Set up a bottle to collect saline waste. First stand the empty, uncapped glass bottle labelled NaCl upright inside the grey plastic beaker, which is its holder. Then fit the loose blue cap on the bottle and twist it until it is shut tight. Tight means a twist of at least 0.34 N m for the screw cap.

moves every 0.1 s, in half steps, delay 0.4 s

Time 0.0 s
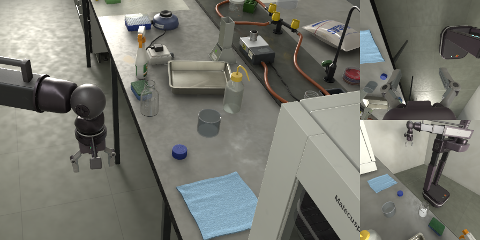C539 R458692440500600500404500470070e434643447

hold
R503500514500496500500
R506500537500490500500
R509500565500482500500
R513500588500476500500
R515500602500472500500
R518500606500472500500
R518500606500472500500
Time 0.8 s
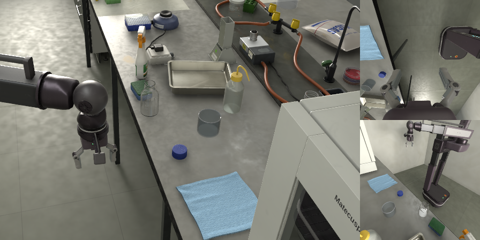C539 R460692448500600500407500464070e435643453

R516500605500470500500
R516500605502470501500
R516500605503472499500
R516500605501472498500
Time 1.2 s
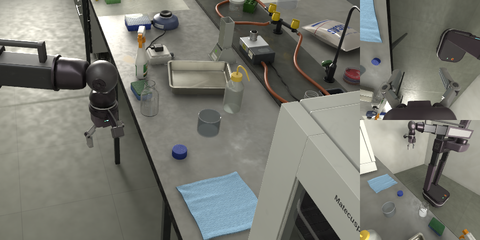C539 R464692473500600499418499443070e439643472

R515500604500472500500
R516500605502472501500
R516500605502470501500
R516500605500470500500
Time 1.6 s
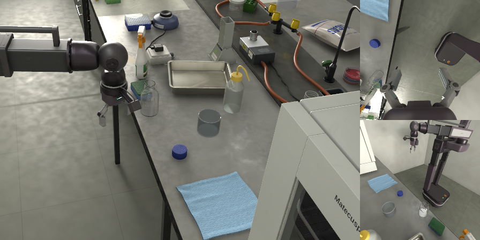C539 R467692492500600500430500428070e442643492

R516500605500472500500
R516500605500472500500
R517500603502470501500
R517500603503472499500
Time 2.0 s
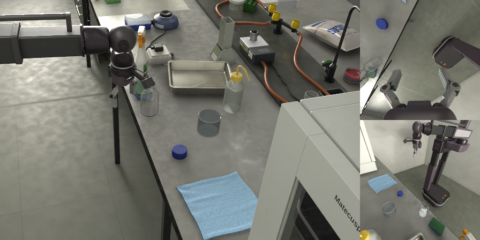C539 R471692518500600499450499413070e446643511

R516500605501472498500
R516500605500470500500
R516500605500470500500
R516500605502472501500
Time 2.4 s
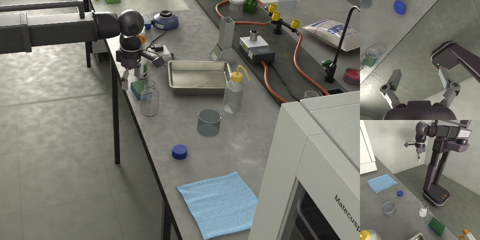C539 R475692540500600500469500405070e451643531

R516500605502472501500
R516500605500472500500
R516500605500470500500
R517500603502470501500
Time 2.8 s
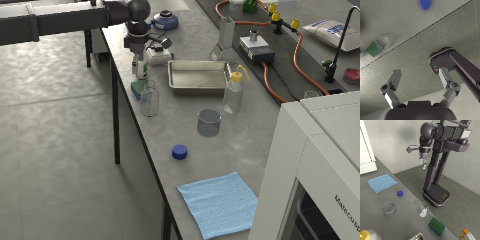C539 R479692562500600500491500400070e455643551

R517500603503472499500
R514500591501476498500
R510500569500482500500
R506500542500488500500
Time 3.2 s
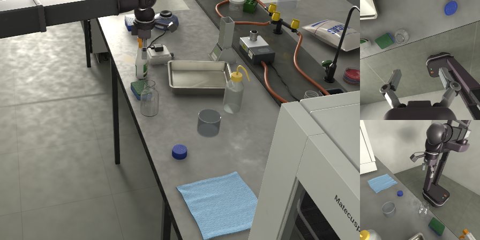C539 R482692582500600500510500401070e460643572

hold
R499500502
hold
R500500500
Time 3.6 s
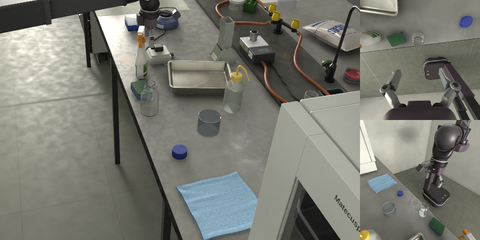C539 R484692598500600500525500403070e463643586

R502504501
R500512500e503514499
R500526500e501526498
R500540500e500538500
R500550500e500544500
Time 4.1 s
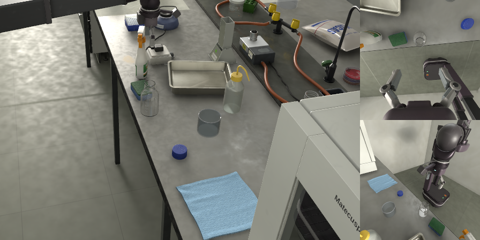C539 R485692598500600500525500403070e463643586

R500558500e500546500
R500558500e500544500
R500558500e500544500
R500556500e500544500
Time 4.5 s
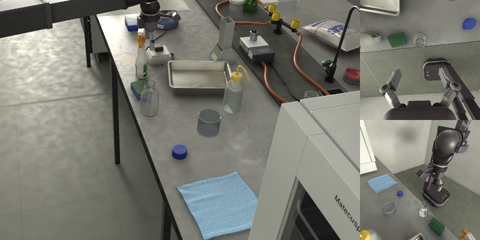C539 R485700598500600500525500403070e463651586

R499558502e500544500
R499558502e500544500
R500558500e500544500
R500556500e501544498
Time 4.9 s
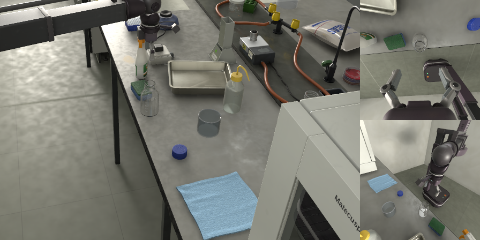C539 R485709598500600500525500403070e463661586

R500558500e500544500
R500558500e500544500
R500552500e500544500
R500540500e500540500
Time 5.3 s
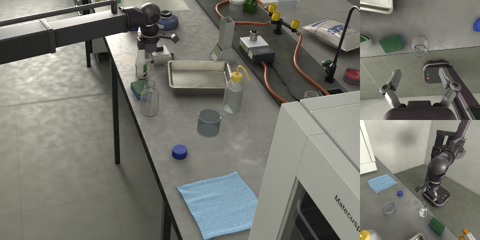C539 R485718598500600500525500403070e463671586

R499524502e500524500
hold
hold
hold
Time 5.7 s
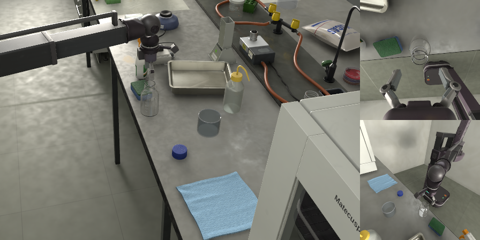C539 R485728598500600500525500403070e463681586

hold
hold
R500510500e501510498
R500526500e501526498
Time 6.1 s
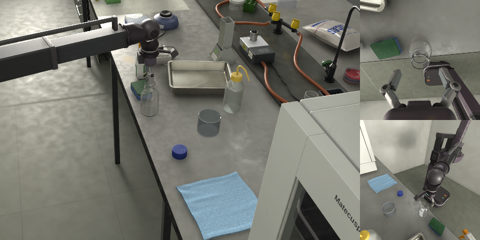C539 R485730598500600500525500403070e463681586

R500540500e501538498
R500540500e501542498
R500530500e501530498
hold
hold
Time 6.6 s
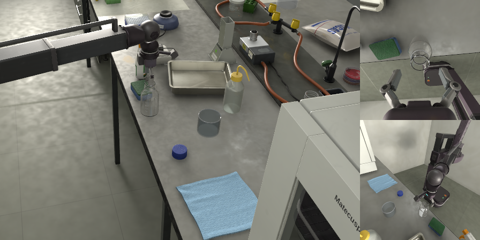C539 R485735598500600500525500403070e463686586

hold
hold
hold
R502500501
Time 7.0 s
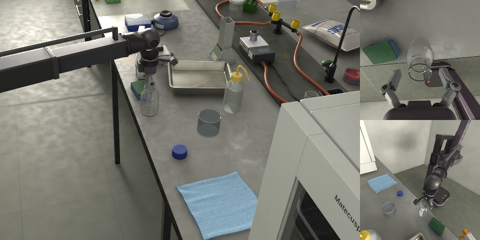C539 R485739598500600500525500403070e463690586

R506500502500500500460
R504500502500500500460
R502500501500500500460
R500500500500500500460
R500500500500500500460
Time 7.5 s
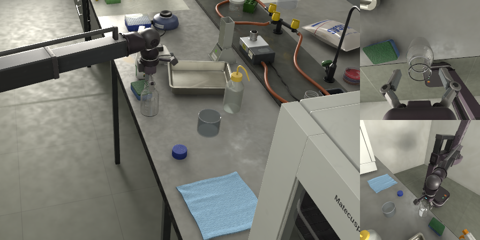C539 R485739598500600500525500403069e463690586

R500500500500500500460
R499500502500500500490
R499500502500500500490
R499500502500500500490
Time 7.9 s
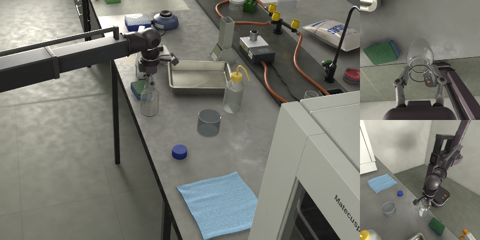C539 R485739598500600500525500403039e463690586

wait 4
R500496500
R500486500e501486498
R500468500e501470498
R500452500e500458500
R500440500e500454500
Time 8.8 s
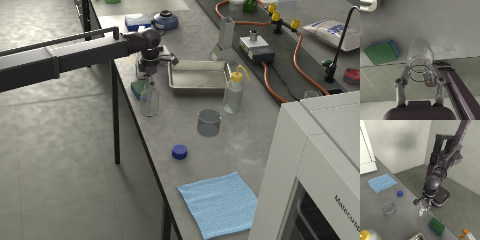C539 R485739598500600500525500403039e463690587

R500440500e500454500
R500440500e500456500
R498440499e500456500
R498440499e500456500
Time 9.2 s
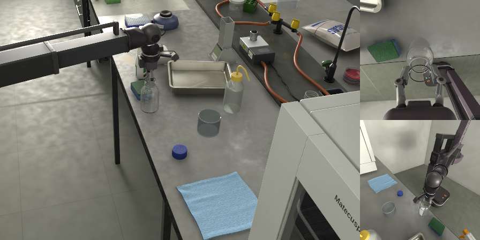C539 R485731598500600500525500403039e464682586

R500448500e500456500
R499462502e502464501
Re502484501
R500498500
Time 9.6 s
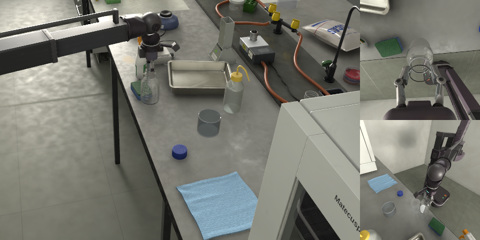C539 R485722598500600500525500403039e463672586

hold
hold
hold
R519500491500502500500
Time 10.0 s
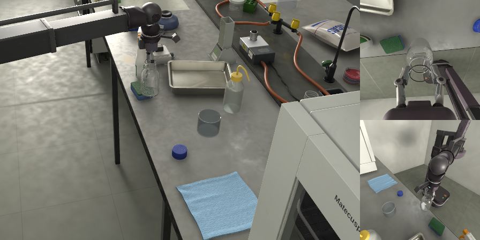C539 R485716598500600500525500403039e463667586

R545500480500504500500
R575500467500508500500
R593500459500510500500
R602500454500510500500
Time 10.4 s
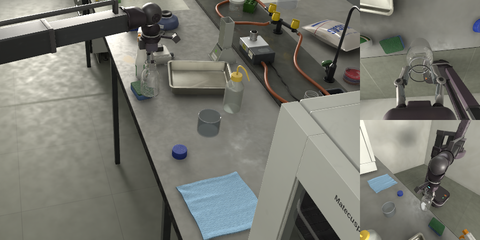C539 R487716597500600500524500403039e465667586

R602500454500510500500
R602500454500510500500
R602500454500510500500
R602500454500510500500
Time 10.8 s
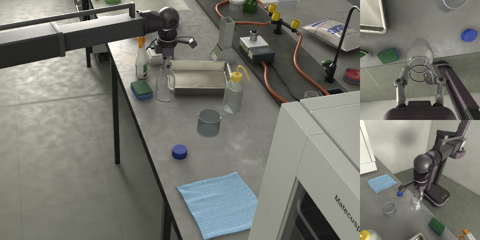C539 R508716588500600500517500401039e483667579

R599500455501510498500
R581500463501508498500
R557500474
R527500488498502499500
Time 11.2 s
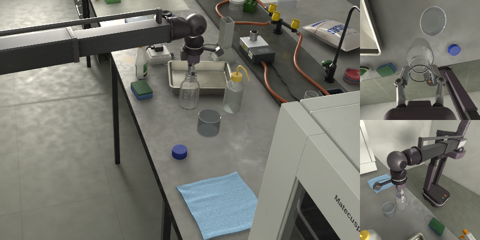C539 R530716578500600500510500400039e504667571

R508498497
hold
hold
R501500498
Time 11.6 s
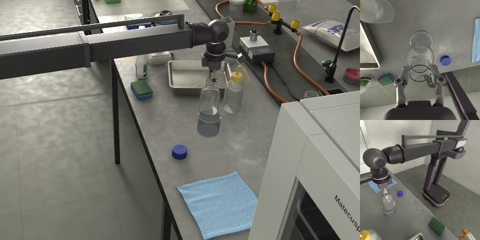C539 R541716573500600500506500400039e517667566

R502500496
R502500496
hold
hold
hold
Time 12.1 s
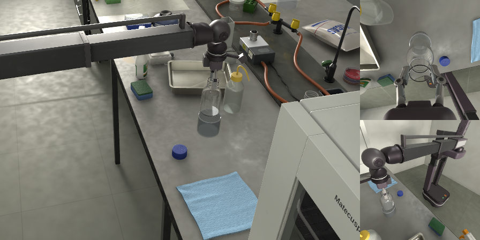C539 R541716573500600500506500400039e517667566

R500504500e500506500
R500516500e500518500
R500532500e500532500
R499546502e500542500
R499556502e500546500
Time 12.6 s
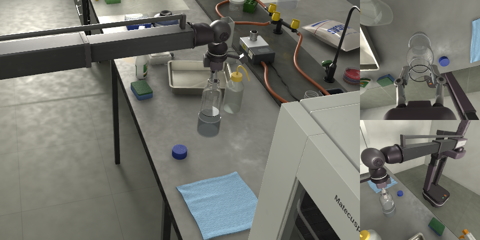C539 R541716572500600500506500400039e517667565

R498556499e500544500
R498556499e501544498
R500554500e500544500
R499552502e502544501
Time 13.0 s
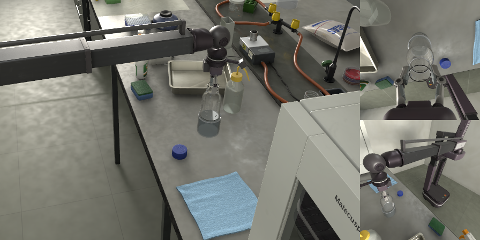C539 R541725573500600500506500400039e517676565

R499544502e500544500
R500528500e500530500
hold
hold
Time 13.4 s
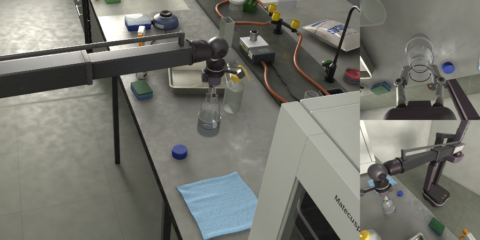C539 R541733572500600500506500400039e517686565

hold
hold
R500500500500500500531
hold
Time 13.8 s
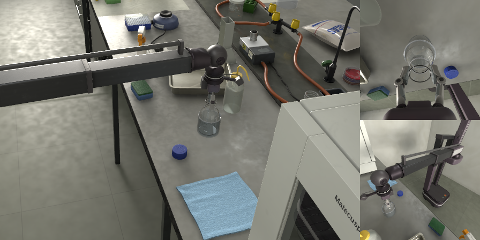C539 R541738573500600500506500400039e517689565

hold
hold
hold
hold
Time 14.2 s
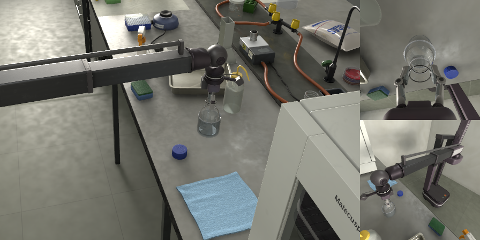C539 R541738572500600500506500400044e517689565

hold
hold
R500496500
R500484500e500484500
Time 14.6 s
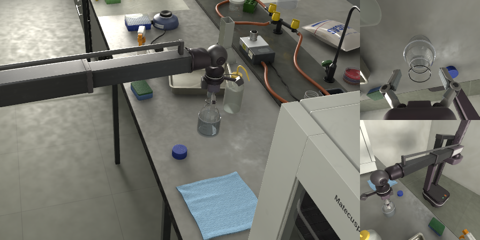C539 R541738572500600500506500400070e517689565

R500468500e500470500
R499462502e500462500
R499470502e500470500
R500486500
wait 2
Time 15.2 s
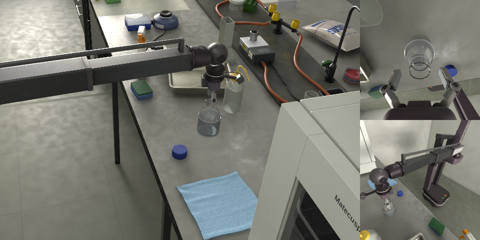C539 R541734572500600500506500400070e517684565

hold
R496500498
R485500485500502500500
R473500467
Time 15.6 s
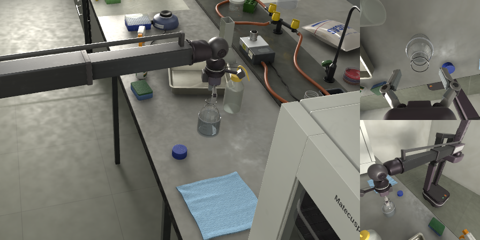C539 R541731572500600500506500400070e517682565

R456500444500504500500
R444500428500506500500
R438500421500508500500
R439498420500508500500
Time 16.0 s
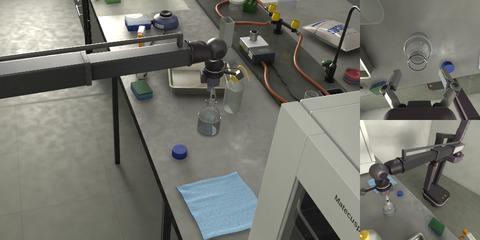C539 R538731569500600500506500400070e514682562

R438500421500506500500
R440500422499506502500
R450500438
R466498457500504500500
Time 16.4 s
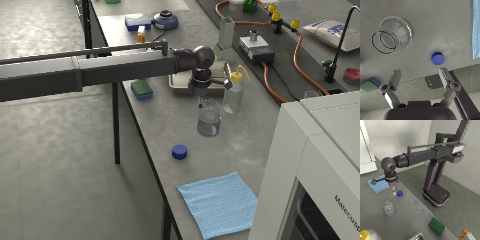C539 R525731553501600500500500400070e501682547

R483500478
R494500493
hold
hold
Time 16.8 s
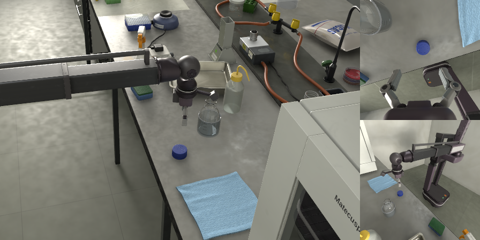C539 R514731539500600500497500400070e490682534

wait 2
R499502502
R499512502e501514503
R500528500e502528501
R500544500e502540501
